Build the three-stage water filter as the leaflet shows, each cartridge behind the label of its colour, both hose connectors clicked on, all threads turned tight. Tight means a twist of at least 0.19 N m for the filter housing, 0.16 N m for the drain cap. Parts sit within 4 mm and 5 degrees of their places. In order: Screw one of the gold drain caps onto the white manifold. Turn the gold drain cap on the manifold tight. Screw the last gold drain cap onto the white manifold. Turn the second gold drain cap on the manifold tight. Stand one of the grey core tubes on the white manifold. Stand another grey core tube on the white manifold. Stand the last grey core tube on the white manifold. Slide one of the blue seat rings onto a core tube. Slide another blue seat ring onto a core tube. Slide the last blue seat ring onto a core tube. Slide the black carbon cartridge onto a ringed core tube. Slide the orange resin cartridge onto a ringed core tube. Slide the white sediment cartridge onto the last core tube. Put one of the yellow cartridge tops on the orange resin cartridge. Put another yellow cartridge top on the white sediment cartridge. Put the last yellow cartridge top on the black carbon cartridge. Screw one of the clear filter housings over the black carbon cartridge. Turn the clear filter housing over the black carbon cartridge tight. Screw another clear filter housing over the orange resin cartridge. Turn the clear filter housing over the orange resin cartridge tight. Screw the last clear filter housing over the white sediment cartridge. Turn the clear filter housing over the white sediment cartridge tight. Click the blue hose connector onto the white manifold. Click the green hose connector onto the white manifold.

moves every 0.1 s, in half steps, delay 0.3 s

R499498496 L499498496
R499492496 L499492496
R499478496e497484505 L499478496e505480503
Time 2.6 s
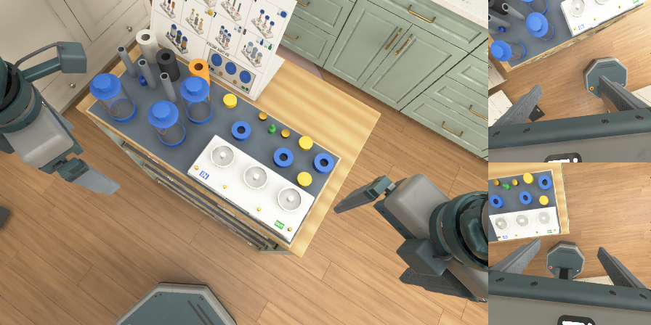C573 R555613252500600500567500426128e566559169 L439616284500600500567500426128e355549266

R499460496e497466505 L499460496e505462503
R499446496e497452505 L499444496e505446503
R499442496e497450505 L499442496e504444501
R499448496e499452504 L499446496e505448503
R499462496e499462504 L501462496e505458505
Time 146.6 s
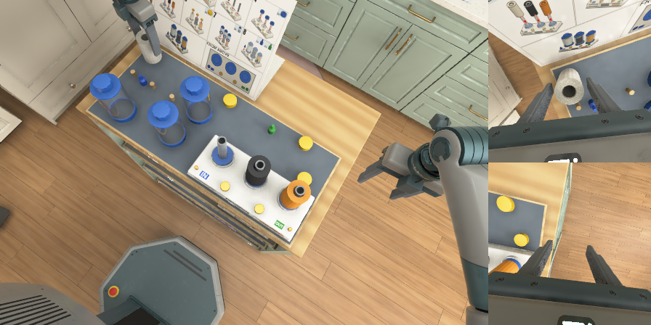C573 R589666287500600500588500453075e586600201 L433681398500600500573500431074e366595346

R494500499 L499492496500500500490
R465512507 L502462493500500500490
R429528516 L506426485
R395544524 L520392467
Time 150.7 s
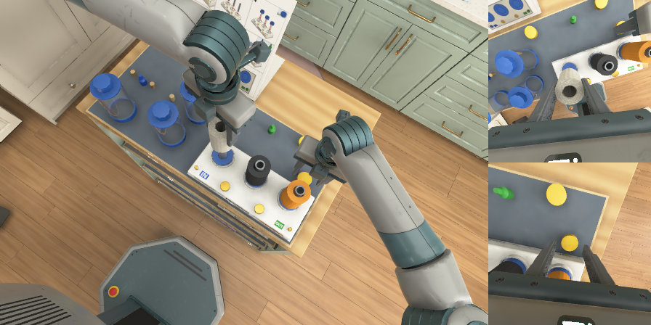C573 R551684297500600500588500453060e579612217 L493645310500600500573500432053e413567339

R499518498 L498566497e510538503
L498536497
hold
hold
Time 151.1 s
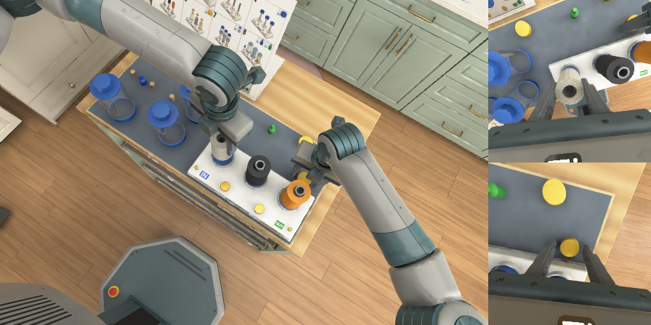C573 R551692297500600500588500453060e578615217 L493662311500600499573500432053e415578341

hold
R497498500500500500460 L497500500500500500522
R497498500500500500460
R496498498500500500460
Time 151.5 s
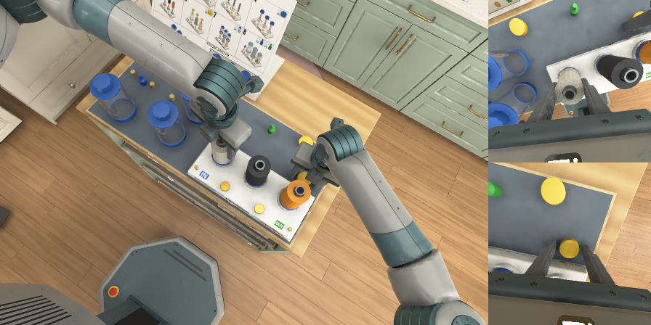C573 R551693297500600500588500453060e578616217 L493667310500600500573500432053e415580341

R499498498502500499490
R499492498502500499490 L496492498
R499462498500500500490 L497462500
R497422500 L497428502
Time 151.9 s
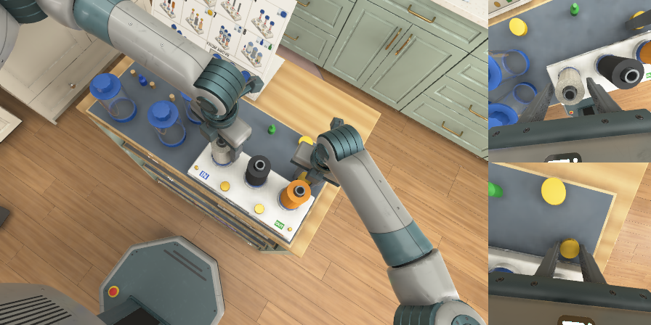C573 R551693297500600500588500453041e578616217 L493667310500600500573500432075e415580341

R496384498 L499402518
R496362498 L501396537
R494352495e506426508 L502414572
R490352493e505422506 L505440602
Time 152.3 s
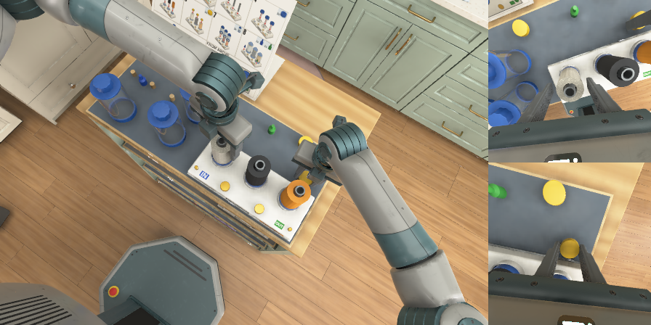C573 R551688297500600500588500453040e579614216 L493662311500600500573500432075e415577341

R480366480 L507480625
R469386466 L508512632e499524506
R456426445 L505544629e505538506
R446466433 L506568621
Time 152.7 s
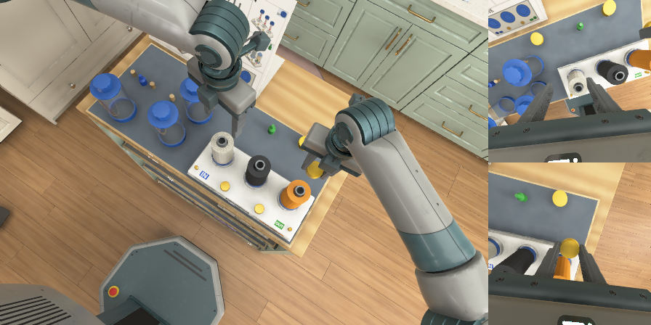C573 R550663296500600501588500453040e580601217 L493646321500600500573500432075e411570341

R445504431 L504590605
R452522441 L505608589
R469522463 L502620566
R484514482 L502626546e523576497
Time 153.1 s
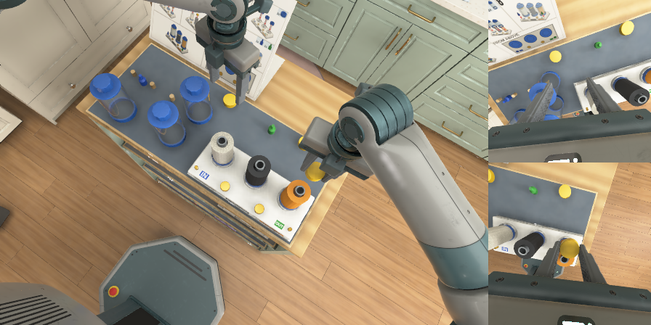C573 R544648289500600501588500453040e582594213 L495651344500600499573499432075e410575342

L500614523
L499592508
R498498497 L498556501
hold
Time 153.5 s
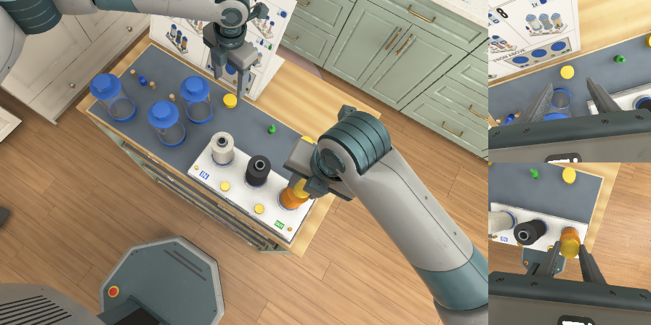C573 R538652281500600500588500453040e583596210 L496671357500600499573499432075e413589342

hold
L498500497
hold
L498502497500502500485
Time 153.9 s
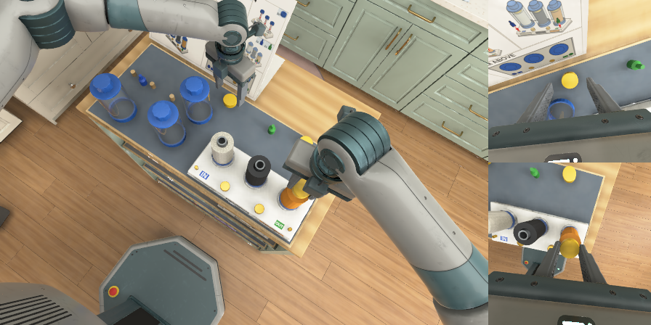C573 R538652281500600500588500453040e583596210 L496684359500600500573500432075e415596342

R497502500 L499518498
R497508500 L499534498
R498518501 L499544498
R500524500 L497538500
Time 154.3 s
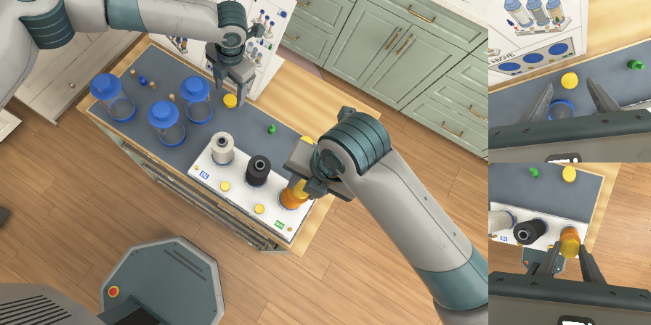C573 R538652281500600500588500453040e583596210 L496684359500600500573500432073e415596342

R499522498 L496528498
R498516497 L499516498
R496508498 L498508497
hold
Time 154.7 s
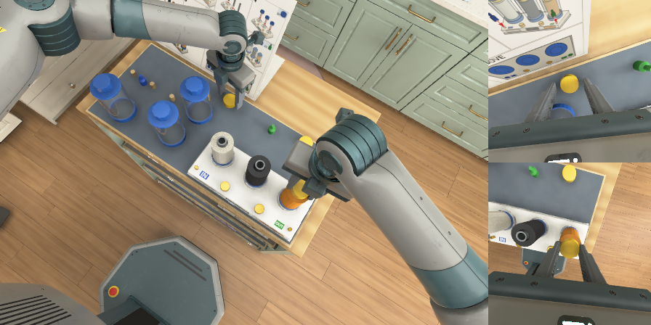C573 R538655281500600500588500453040e583598210 L496691359500600500573500431060e416600341

hold
hold
hold
hold
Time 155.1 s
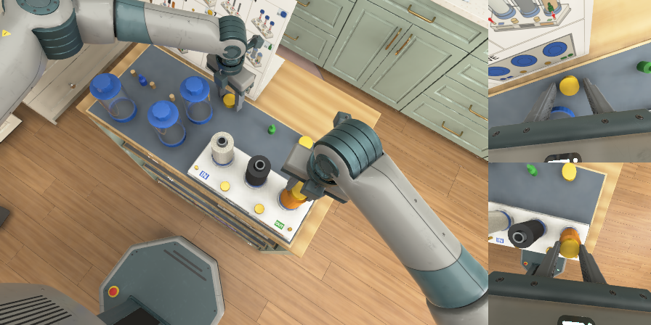C573 R538657281500600500588500453040e583599210 L496693358500600500573500431060e416602341

R497498500502500499519 L499498498500500500460
L499498498500500500460
L499498498500500500460
R499498498 L497498500500500500490
R499482498 L498478497500500500490
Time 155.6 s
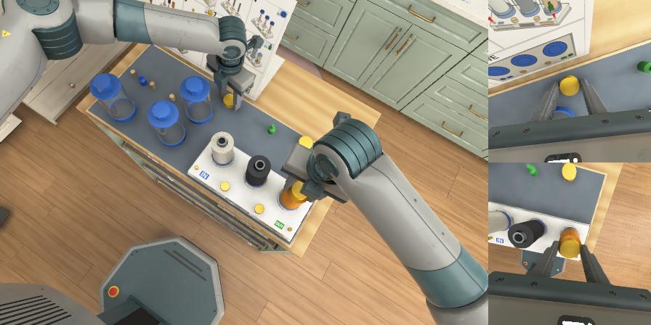C573 R538657281500600500588500453059e583599210 L496693359500600500573500431040e416602341

R498454501 L496444495502500499490e502464503
R502438513 L498406484
R506442531 L494380469
R516476553 L493374448
R525516579 L491376432498500501500e487424500
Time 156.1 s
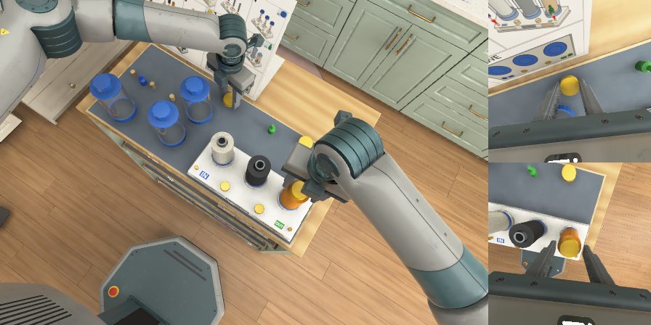C573 R538655281500600500588500453059e583598210 L496690358500600500573500431040e415600342

R533552596e471520567 L492386413
R535576602 L491396399
R535588599 L488410386
R533596596 L487422377
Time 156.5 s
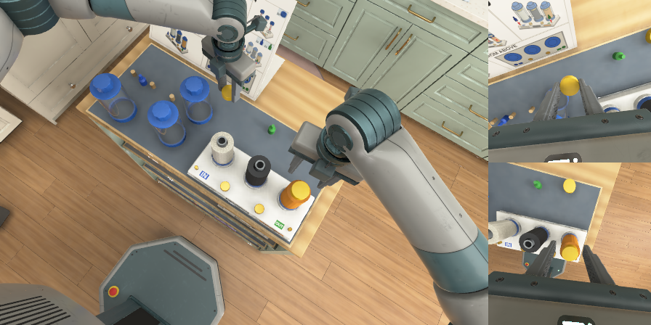C573 R541649290500600500588500453059e581595216 L496669351501600501573500431040e411586343

R530600593 L488440371
R531602590 L488460371e520466487
R528594579 L488488388
R522580566 L491514416
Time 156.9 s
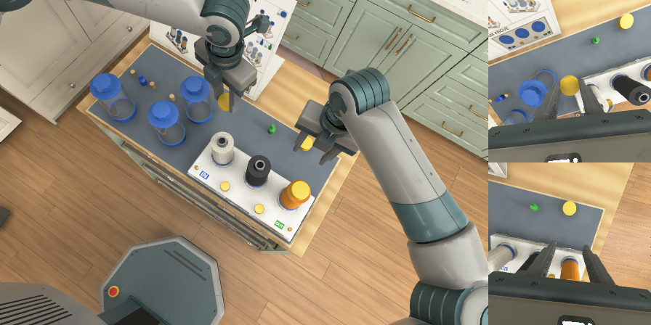C573 R547663307499600499588500453059e575601227 L494653332501600501573500431040e410575342

R514556545 L494526449
R508530524 L496518475
R503510508 L497506490
hold
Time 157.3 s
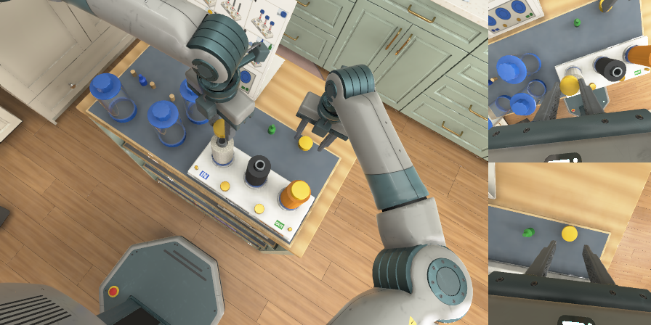C573 R552680322499600499588500453059e567609238 L493649313500600501573500431040e413570340

hold
hold
R497518500 L497506500
R497536500 L497512500
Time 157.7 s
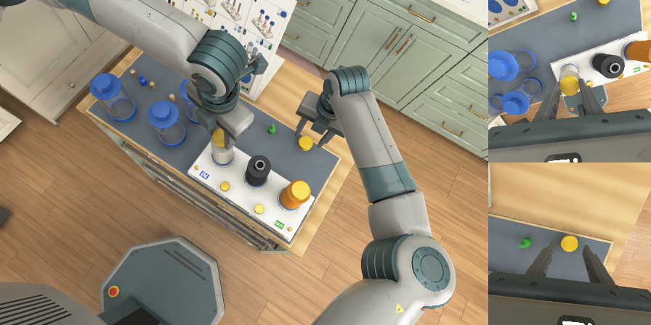C573 R554684325500600500588500453059e565611240 L493652310500600500573500431040e414571340

R496546498 L497520500
R498538497e490516510 L497524500
R499526498500502500500 L496522498
R499516498 L498516497
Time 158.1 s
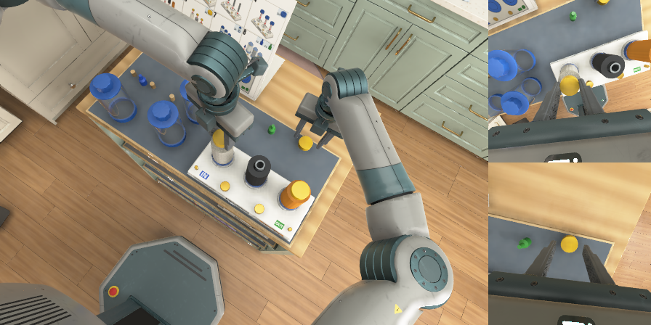C573 R553687325500600500588500453059e565613240 L492653310500600500573500431040e414572340

R499508498
L499502498
hold
hold
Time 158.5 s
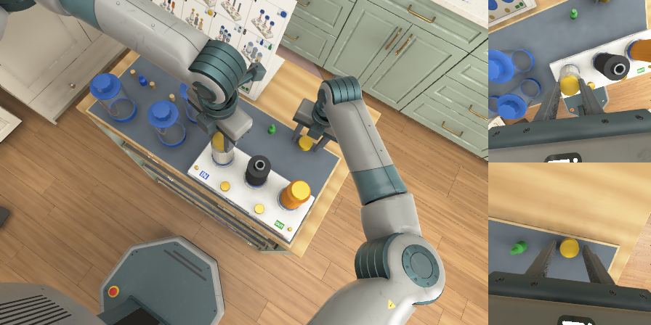C573 R553693325500600500588500452059e564615241 L492657310500600500573500431040e414574340

hold
R498498497500500500460 L499500498500500500522
R498498497500500500460
R499498498500500500460
hold
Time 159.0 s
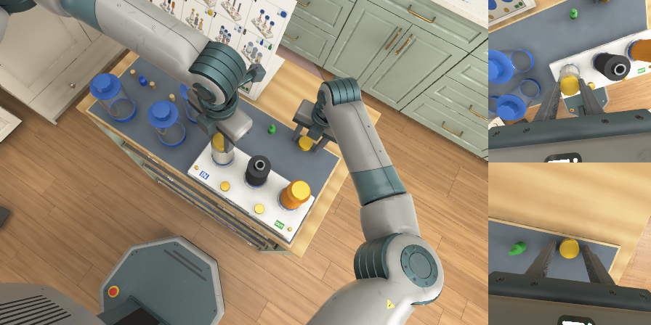C573 R554693325500600500588500452059e564615241 L492657310500600500573500431040e414574340

hold
hold
R498498497500500500490
R496498498500500500490
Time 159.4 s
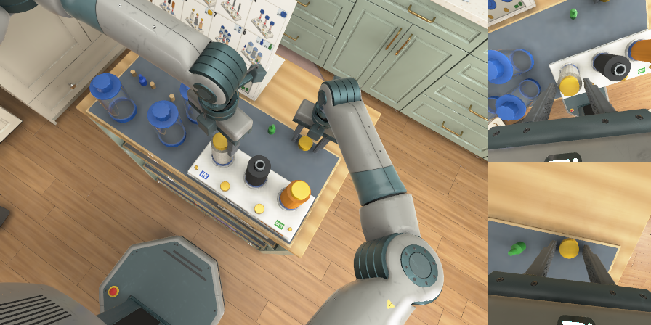C573 R554693325500600500588500452045e564615240 L492657310500600500573500431062e414575340

R495478496500500500490 L496480501
R490446493 L491452502500498500500
R478408484 L473430511500496500500
R459386469 L447428523500492500500
R442378456e521444484 L415450540500488500500e411472515
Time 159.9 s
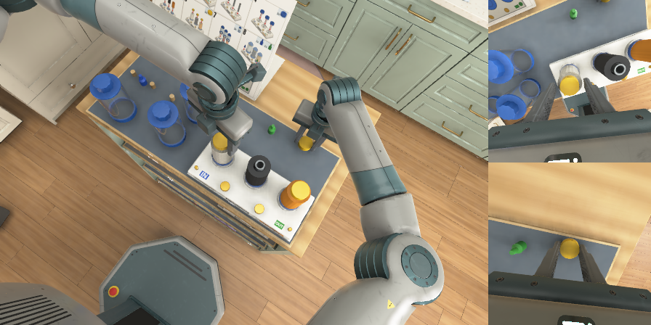C573 R553692325500600500588500452041e564615241 L492656310500600500573500431062e414574340

R429382446e519446485 L387476553500486500500
R420390441e516448485 L372502562500484500500
R414396437e512454489 L370518564500484500500
R411404432e506456495 L384526558500484503500
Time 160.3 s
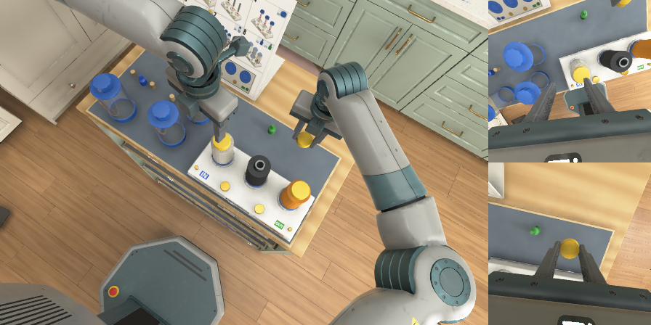C573 R546673319501600501588500452041e568607237 L483645315500600500576500435062e405568341

R407412427e505456496 L402526547500486503500
R409430426e501466502 L433520531
R414452430 L464510515501496502500
R428484442
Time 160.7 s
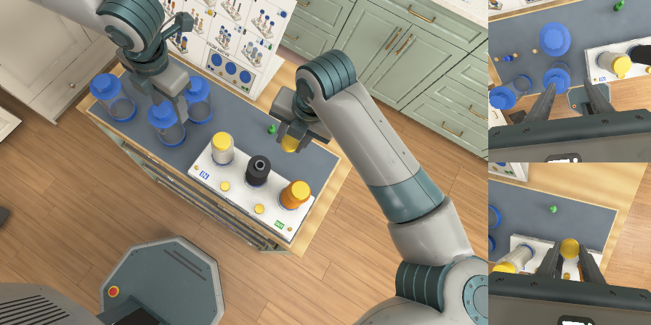C573 R531655309501600501588500452041e571598234 L461648326501600500582499443062e381569345

R451516459
R472530476
R486522488498498501500
hold
